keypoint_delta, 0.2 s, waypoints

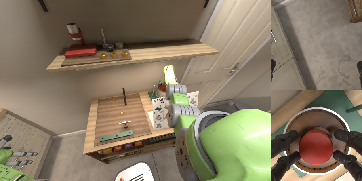R 302 672 703, 10 97 24, 92 0 -39, 50, tips 19 -33 146, 18 33 146, -18 33 146, -18 -33 146. L -642 603 88, -16 96 23, 97 19 -15, 126, tips 18 74 147, 18 -74 147, -18 -74 147, -18 74 147. Base. Head -21 46. Camera 1679, 0 72 69, 100 0 0

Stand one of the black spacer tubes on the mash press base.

R500498500496500502504501499t500499501i500502501m500502501r500498501 L500500500500500500500500500 B500500500
